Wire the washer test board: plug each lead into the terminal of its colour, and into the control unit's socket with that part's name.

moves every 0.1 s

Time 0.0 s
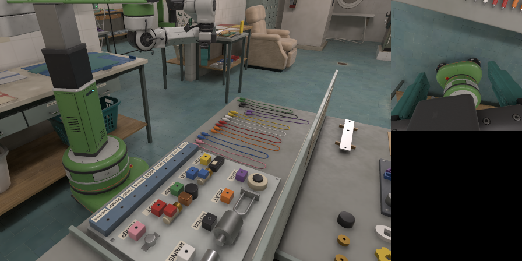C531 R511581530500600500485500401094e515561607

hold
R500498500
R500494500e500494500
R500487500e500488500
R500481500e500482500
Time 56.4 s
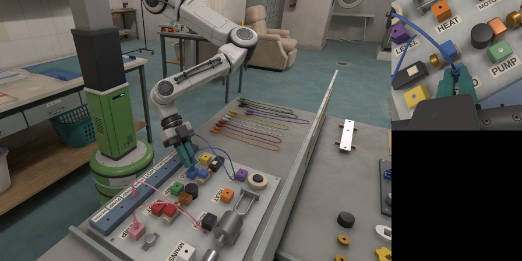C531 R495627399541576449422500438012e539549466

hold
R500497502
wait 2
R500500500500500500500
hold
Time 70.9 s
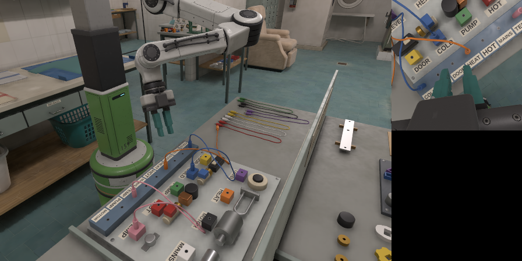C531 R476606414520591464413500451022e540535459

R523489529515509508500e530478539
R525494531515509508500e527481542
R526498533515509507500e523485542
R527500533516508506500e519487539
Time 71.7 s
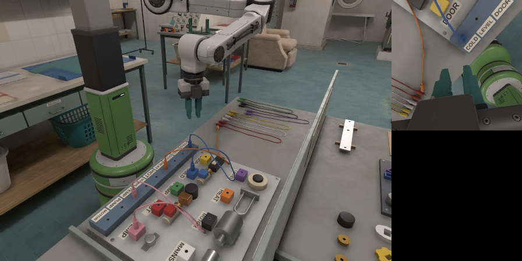C531 R498605441498600506403500475022e556522490

R527508532517509503500
R526513531516509503500
R525517530516509503500
R524521528517509502500e499505498
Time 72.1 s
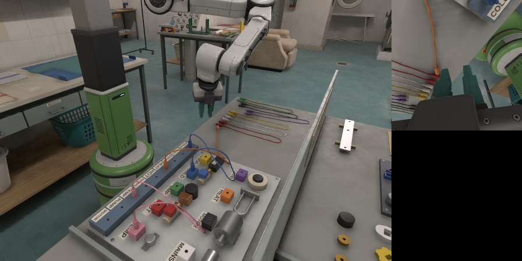C531 R509611453496595530401499488022e558523497

R522524526517509501500
R521525525517509501500
R520526524516508500500
R518524521513507500500
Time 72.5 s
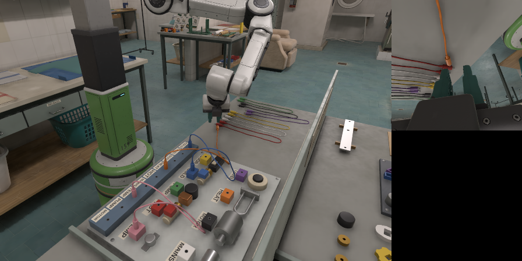C531 R518621464500586552400500500022e557527493

R516521517509505500500
R511514512505503500500
R506508507
R502503503
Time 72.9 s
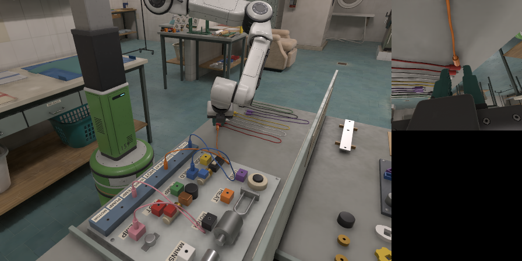C531 R522627468501582557400499503022e556531493

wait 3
R500500500
R500500499
hold
R499500500
R499500500
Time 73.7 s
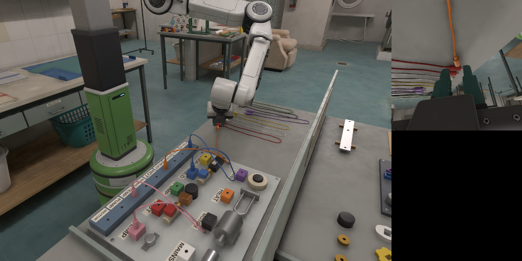C531 R522627468502582557400500503022e556532493

Re500497497
hold
R500500501501500500500
R500501503503500499500
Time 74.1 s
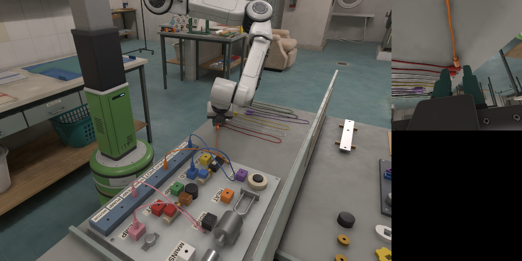C531 R522627468502582557400500503022e556531492

R500503505505500499500
R501506510508500500500
R501509514511500500500
R501511515513500499500
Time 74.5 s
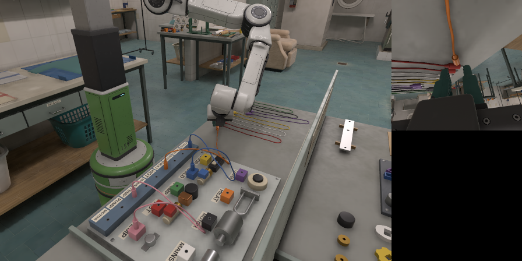C531 R522630472502575566400500503022e554535489

R501512515513500499500
R501514513510501499500
R500515510506501499500
R500512506503500500500
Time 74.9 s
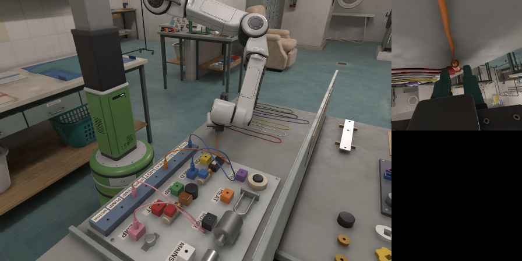C531 R523635477504565576400501504022e551542485

R500508503
hold
R500501500
R500501500500500500478
hold
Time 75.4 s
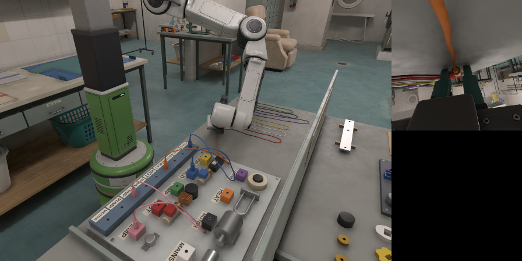C531 R523637478503564577400500504022e551543485

hold
hold
hold
hold
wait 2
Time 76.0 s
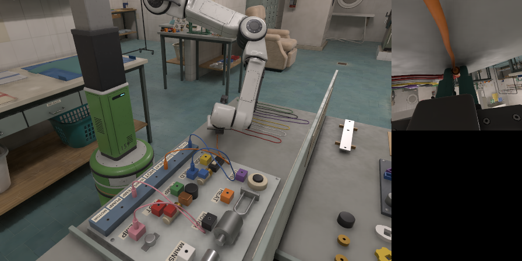C531 R523637478503564577400500504012e550543485

R499496499
R499490497499500499500e503490499
R499479491496499500500e506481501
R499471485493497500500
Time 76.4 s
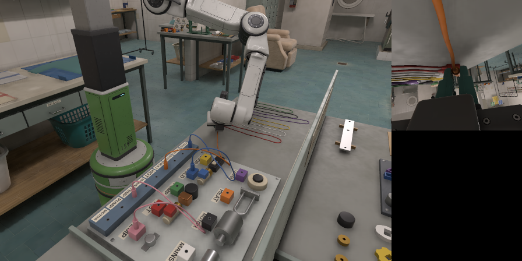C531 R522632475502567574400500503012e552540485

R498467479488494500500
R497466475485493500500
R497465472483492499500
R497466469482492499500e508471516
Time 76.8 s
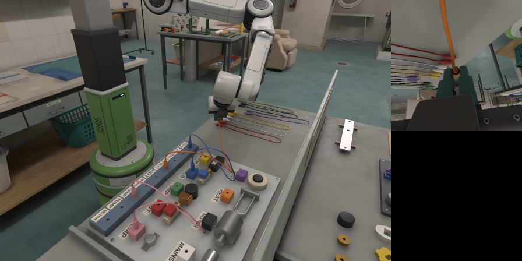C531 R521617465496581558400501492012e556528492

R498469467482492498500
R498472464482492498500
R498477460482492497500
R497482457482492497500
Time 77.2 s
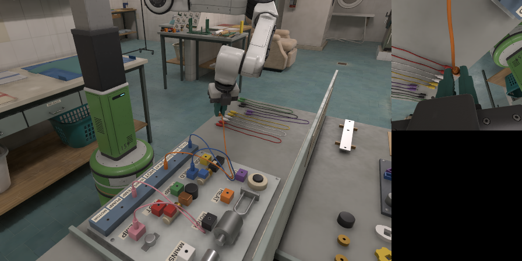C531 R520607449494594534402501481012e558519496

R497488454482492496500e500492496
R498493452482492496500e499495492
R499497451482493495500
R498499451482493495500
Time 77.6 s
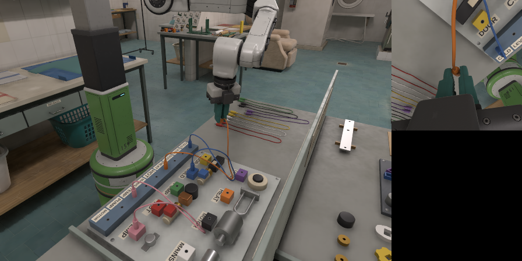C531 R520604429498600509405501470012e557518493

R498500450482492494500
R499500450483492493500e495501480
R499500451483492493500
R500499451483492492500
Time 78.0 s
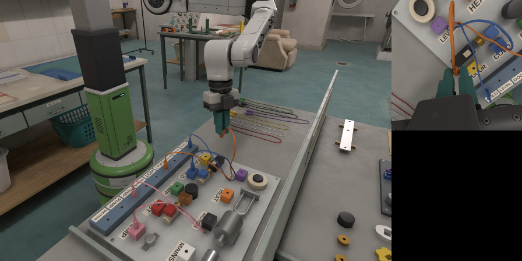C531 R519604408508599485409501459012e555519485

R500499451483492492500
R500501452484493492500e489505473
R500505453484493491500
R500510456484492490500
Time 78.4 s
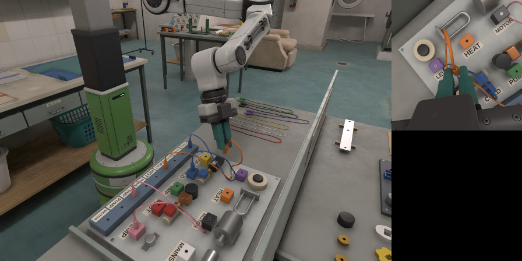C531 R519605388522591464414501449012e551522474

R501518461484492490500
R502525468485493490500
R501529477488494492500e484526482
R501529486492496494500e486523486
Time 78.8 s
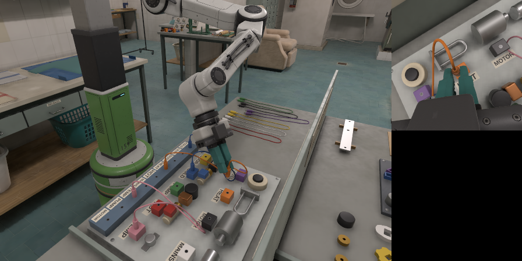C531 R520615376536579451420500441012e544532465

R501522493496498496500e490518492
R501514497e495511497
R500506499e498504499
Re499501499
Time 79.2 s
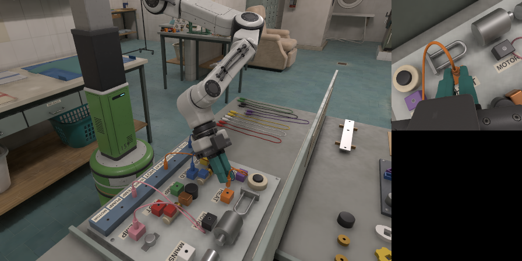C531 R520621374539577450420501440012e542537463

hold
hold
R500506501499499500500
R500511501
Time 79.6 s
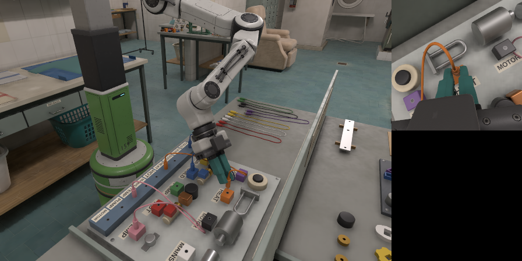C531 R520622374539577450421500439012e541538463

R500513501
R500510500
R500509500
R500508501
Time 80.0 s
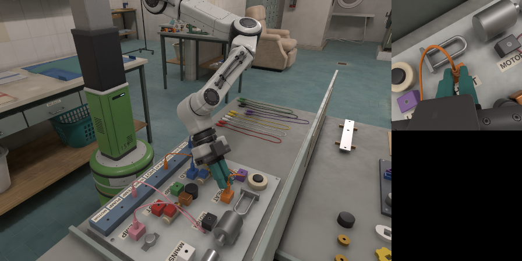C531 R520626374539577449421500439012e540541463

R500508501
R500509501e498503498
R499510502e498502498
R499509502
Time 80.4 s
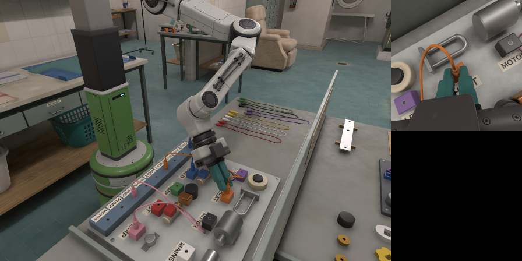C531 R520628374540576448421500439012e540542463

hold
hold
R499503502
R499499502
R499498502
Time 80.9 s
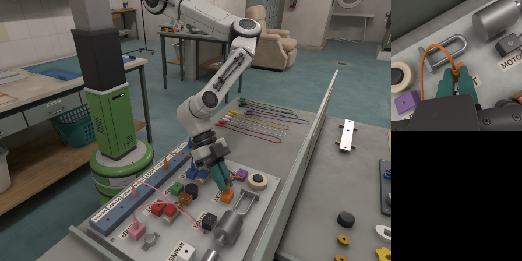C531 R520628374540576449421500439012e540542463

hold
hold
R500499500500500500500
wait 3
R500499501500500500510
hold
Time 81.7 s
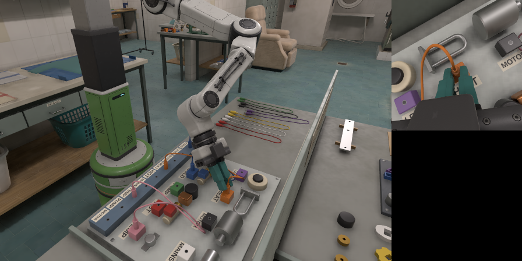C531 R520628374539577449421500439012e540542463

hold
hold
hold
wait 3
R498495503
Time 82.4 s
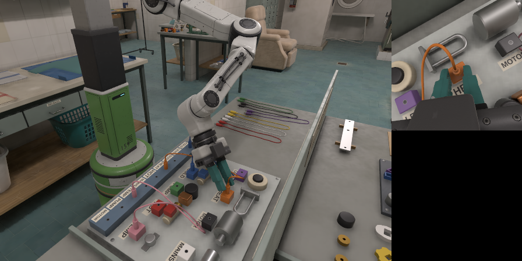C531 R520627375539577449421500439022e540542463

R496489506501499501500
R494478511502499502500
R494469515505498504500e511478506
R497461522508497507500e514472510
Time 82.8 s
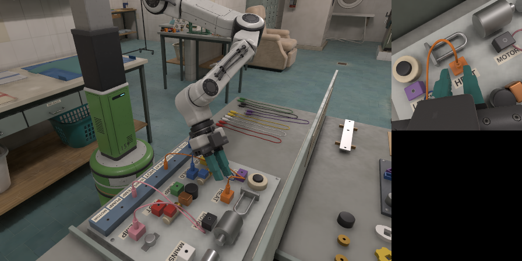C531 R518619379537579452422500438022e543537465

R500459527512496509500e516468514
R503466536513495511500e518474523
R506475544514495512500e518482530
R509486552514495513500e518489537
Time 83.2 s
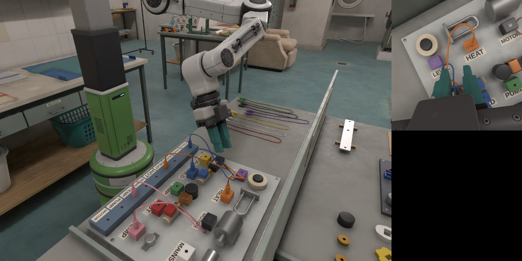C531 R519605393528591469426500433022e550526474

R509494555514495513500e517494541
R509500558514495514500e515497544
R509501558514495514500
R510501558513494514500
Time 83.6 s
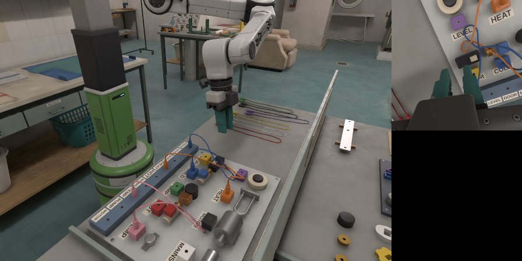C531 R523604416511599489431500428022e557524492

R509502558513494514500
R509505557513495514500e504506545
R509509556513495515500e502505544
R509514554512495515500
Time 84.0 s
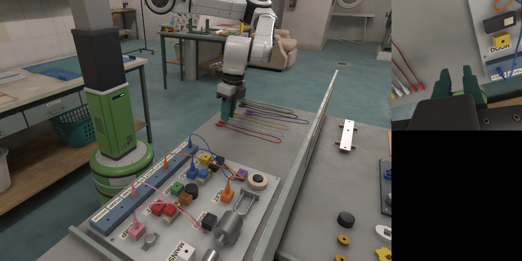C531 R527606440491599507436500423022e559527511

R508518553512495515500
R507523550511495515500
R507526548511495515500
R506528546511495514500e492518525
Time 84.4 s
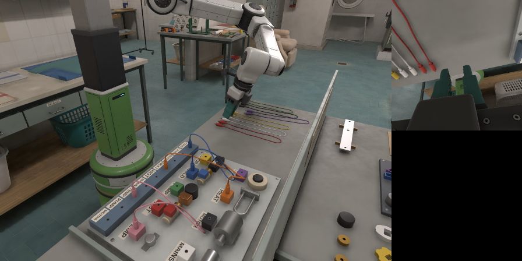C531 R530615461469593521442499418022e556535527

R506527544510495514500e492516520
R505524538508496511500
R505520531506497508500
R503514521503499504500
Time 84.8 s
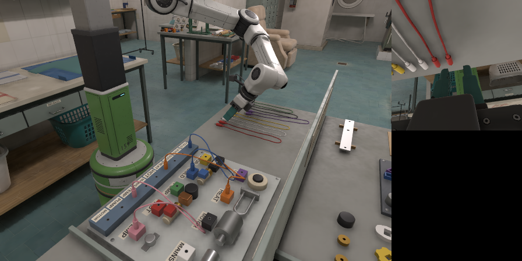C531 R532625477453583529448500415022e553541535

R502508512501500502500
R501503504
hold
hold
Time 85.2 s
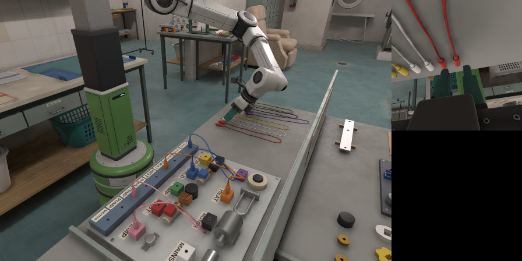C531 R533627480451582530448499415022e552542536

R500499500
hold
hold
R498501501501500502500
R495503503503500504500
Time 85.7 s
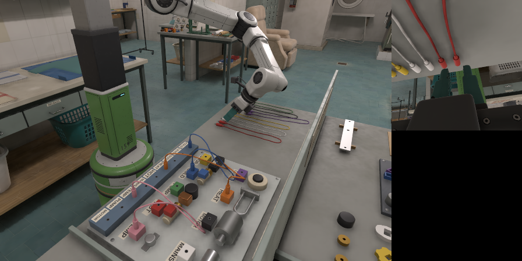C531 R533627481450581530448499415022e552543536

R492507505505500507500
R489509507506501509500
R487511507507501511500
R488512507507500511500
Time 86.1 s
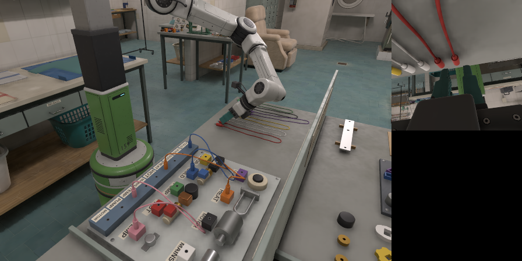C531 R528631483440570538447500415022e551548532

R490515506506500508500
R492515505504500505500
R495512503
R498508502
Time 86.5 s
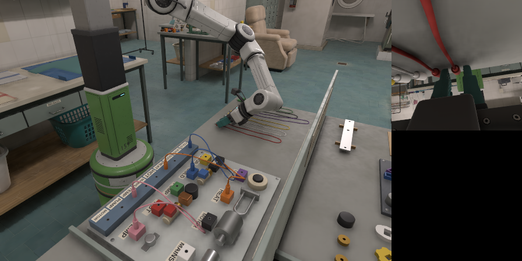C531 R525637485435564541447501415022e549554529

Re501499498
hold
hold
R499501500500500500478
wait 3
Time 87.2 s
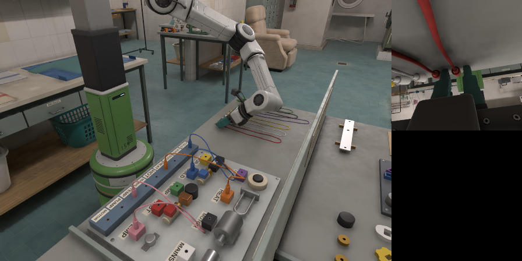C531 R525637485435564541447500415022e549554528

hold
hold
hold
hold
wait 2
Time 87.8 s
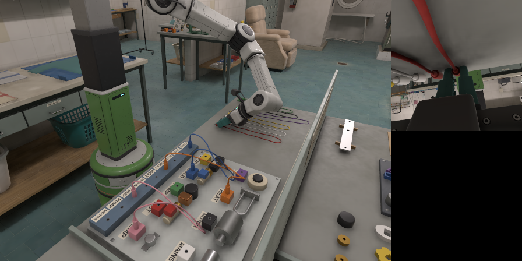C531 R525637485435564541447500415012e549554528

R500496500
R499490499500501499500
R496479493498501497500
R492471488496502494500
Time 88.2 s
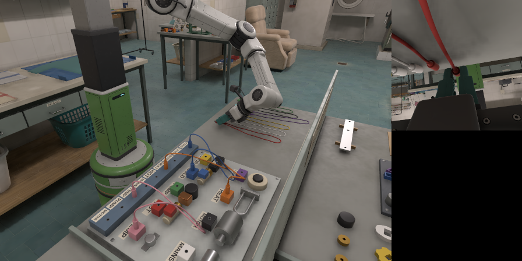C531 R524632483437567540446500416012e550552530

R489464483493503490500
R487461479491503488500e510470504
R486461475490503486500
R484463473490504486500
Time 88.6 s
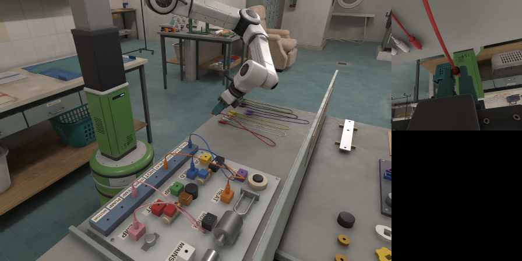C531 R519616474453582533442500418012e554540531

R482467469489504486500
R480471466489504486500
R477478463489504486500
R475485460489504486500e507487460
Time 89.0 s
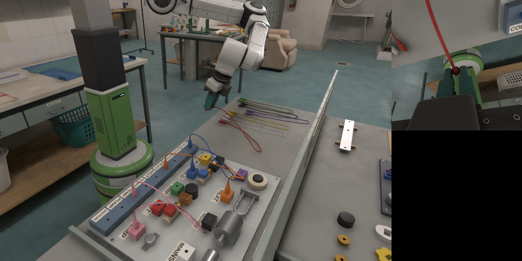C531 R510605459473594522437500422012e557532523

R474492458488504486500
R473497457488504486500
R473499456488504486500
R473500456487505486500e492497441
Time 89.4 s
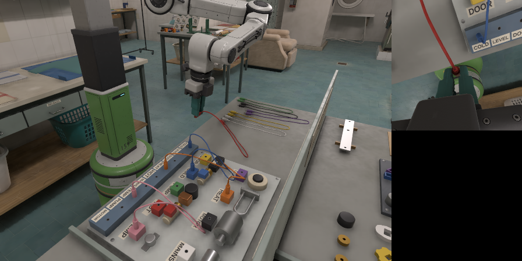C531 R499604441494600506433501426012e557530501

R473500456487505487500e487497440
R473500456487504487500e483497440
R473499455487504487500e478498440
R472499455486504487500e473498441
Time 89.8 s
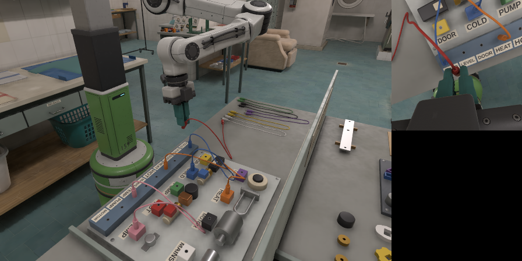C531 R487604423513598487428501430012e550529475

R472499456486504487500
R472500456486504488500
R473503457486505488500e464502453
R474508459486505488500e461505457
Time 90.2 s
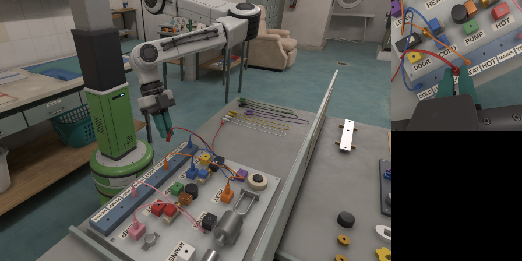C531 R476605404528590467424500435012e536530453

R477518464486504488500e462511464
R481527470487503489500e464516471
R487530479490503492500
R492528486493503494500
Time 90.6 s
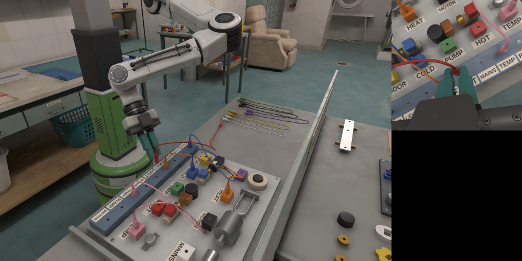C531 R469615393538579452421500438012e521536441

R497521493496502497500
R498514498
hold
hold
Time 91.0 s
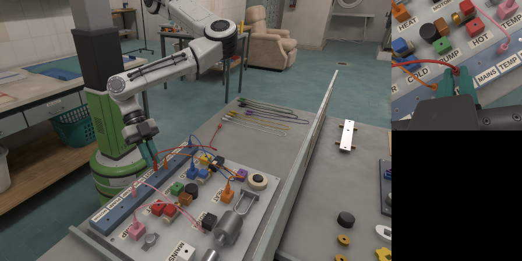C531 R468620391539577449420500439012e518540440

hold
R500500500
hold
R500503500
R500509501500499500500
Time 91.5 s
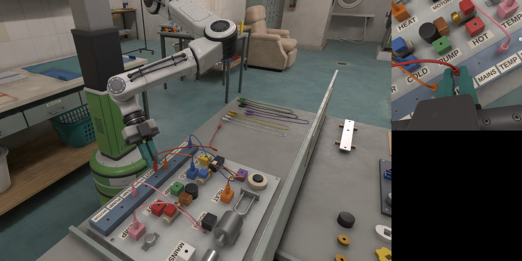C531 R468621391539577449420500439012e518540440

R500512501e497506500
R500511500e497504499
R500509500
R500509501
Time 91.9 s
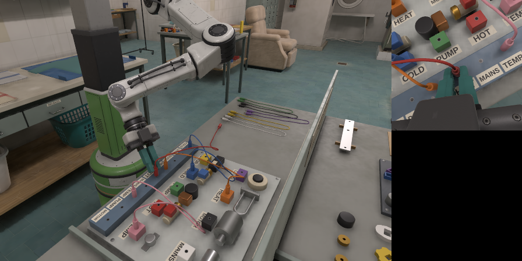C531 R468626392539577449421500439012e517543440

R500508501
R500509501
R500510502
R500511502
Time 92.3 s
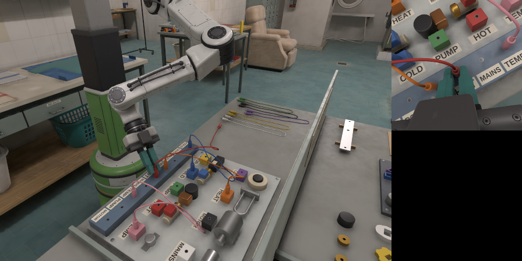C531 R468627392540576448421500439012e516545440

hold
R500508502
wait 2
R500503501
R500499501
